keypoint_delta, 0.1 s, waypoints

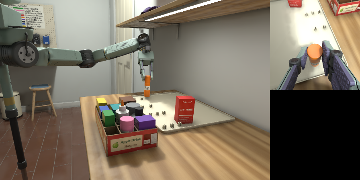R 67 161 870, 5 71 -71, -100 0 -8, 28. Base. Camera 1082, 0 26 97, 100 -2 0

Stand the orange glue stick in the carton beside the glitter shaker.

R489474465492501500510502501 B500500500
